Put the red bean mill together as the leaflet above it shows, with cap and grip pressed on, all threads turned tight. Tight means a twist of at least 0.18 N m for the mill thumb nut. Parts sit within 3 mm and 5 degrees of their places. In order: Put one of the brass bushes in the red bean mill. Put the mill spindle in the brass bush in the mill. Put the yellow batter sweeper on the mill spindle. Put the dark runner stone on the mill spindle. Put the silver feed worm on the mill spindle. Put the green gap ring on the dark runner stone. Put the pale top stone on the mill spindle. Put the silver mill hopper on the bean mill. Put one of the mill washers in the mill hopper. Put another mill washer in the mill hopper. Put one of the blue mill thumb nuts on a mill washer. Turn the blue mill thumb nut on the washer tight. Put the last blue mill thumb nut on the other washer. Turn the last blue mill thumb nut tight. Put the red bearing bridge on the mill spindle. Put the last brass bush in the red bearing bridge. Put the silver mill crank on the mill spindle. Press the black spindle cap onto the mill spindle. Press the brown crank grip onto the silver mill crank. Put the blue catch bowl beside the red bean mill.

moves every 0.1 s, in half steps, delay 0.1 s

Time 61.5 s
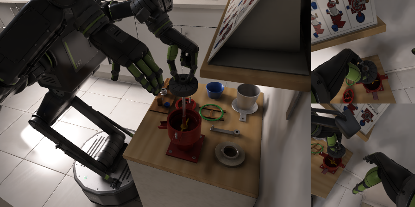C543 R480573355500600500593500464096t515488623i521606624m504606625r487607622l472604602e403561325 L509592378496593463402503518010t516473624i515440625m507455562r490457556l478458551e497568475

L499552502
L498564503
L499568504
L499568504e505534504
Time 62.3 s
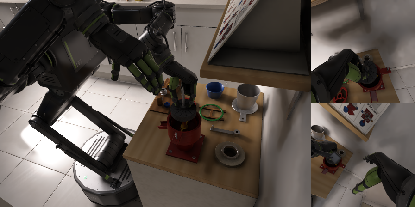C543 R480573355500600500593500464096t515488623i521606624m504606625r487607622l472604602e403561325 L509618378496593463402503518010t515473624i515440625m507455562r490457556l478458551e499582477

L498516503
L499506504
hold
hold
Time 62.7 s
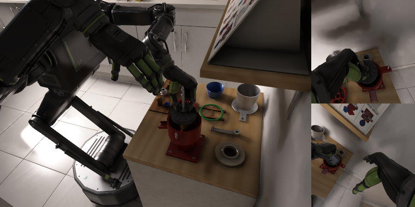C543 R480573355500600500593500464096t515488623i521606624m504606625r487607622l472604602e403561325 L509622378496593463402503518010t515473624i515440625m507455562r490457556l478458551e499585477

hold
L498512503
L498532503
L498542503
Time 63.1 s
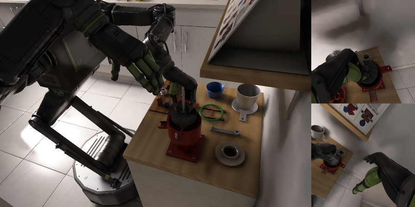C543 R480573355500600500593500464096t515488623i521606624m504606625r487607622l472604602e403561325 L509624378496593463402503518010t515473624i515440625m507455562r490457556l478458551e499585477

L499540502
L499540502e498518499
L498536503t502487497i502514495
L498518503t501495499i501505499
